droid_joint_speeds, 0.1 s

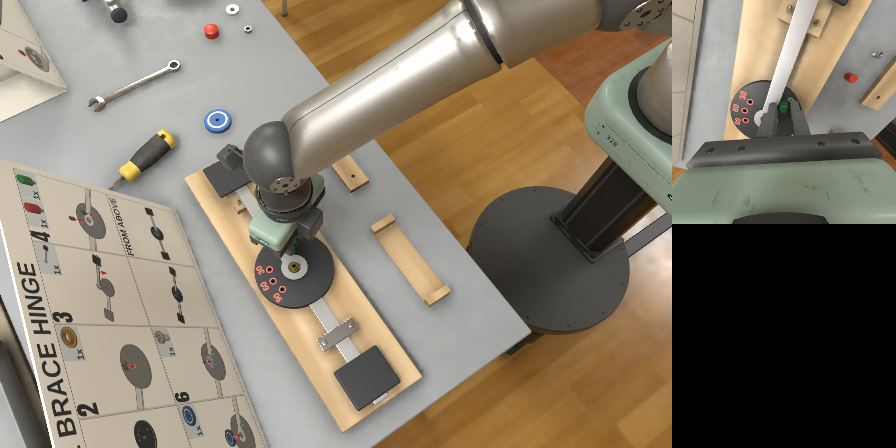R joints 8 52 -11 73 10 55 44, 658 -156 51, 0 0 -100, -90 -43 0, 19. Torso joints 518. Camera 790 146 791, -24 -35 -90, -83 56 1

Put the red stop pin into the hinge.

[0.06, -0.20, -0.02, 0.13, -0.02, 0.07, -0.08, 0.83, 0.000]
